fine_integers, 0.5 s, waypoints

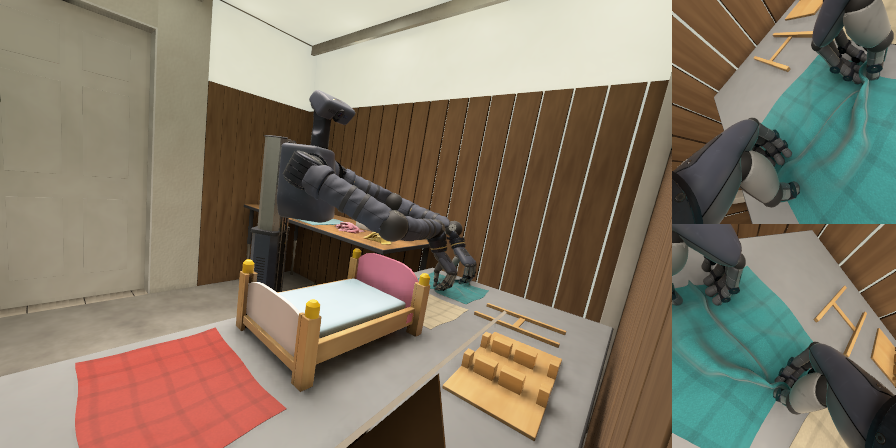R 582 22 20, -25 9 -96, 91 -32 -27, 2, tips 15 38 124, 21 55 125, 4 55 125, -12 50 122, -28 52 109. L 685 168 16, -5 7 -100, -64 76 9, 31, tips 12 -13 124, 21 -62 125, 4 -57 125, -13 -60 122, -28 -63 110. Base. Camera 376 -1168 390, -18 97 -16, 97 20 13
58191,2180,2017,-23779,-16776,2324,228,1508,3788,12446,2077,5490,12545,433,5541,12505,-1237,5043,12164,-2764,5175,10912,68455,16758,1633,10640,-29255,-1285,3149,1238,-1297,12430,2097,-6158,12533,400,-5734,12497,-1269,-6029,12203,-2813,-6279,10963,0,0,0

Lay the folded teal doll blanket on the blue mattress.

58231,2208,1981,-23779,-16774,2334,0,1508,4000,12366,2077,5393,12546,431,5519,12503,-1237,4943,12164,-2763,5069,10911,68357,16938,1321,10680,-29377,-780,3088,1248,-1260,12429,2087,-6075,12511,400,-5787,12476,-1267,-6037,12201,-2803,-6284,10965,5,0,-2
